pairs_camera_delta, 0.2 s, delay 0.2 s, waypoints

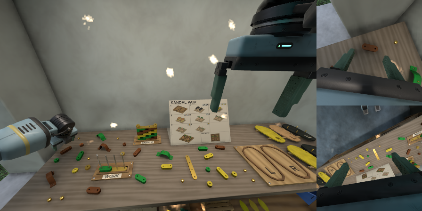R 178 4 212, 0 90 43, -99 -7 15, 110. L -545 220 611, -49 66 57, 46 -36 81, 74. Base. Camera 546, 0 -90 -43

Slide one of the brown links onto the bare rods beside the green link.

R: position x=+0 y=+0 z=+0 rotation rx=+0.1 ry=+0.0 rz=+0.0 | L: position x=-18 y=+18 z=+18 rotation rx=+0.2 ry=+1.4 rz=+0.5 | base forward=+0 left=+0 turn_left=+0.0
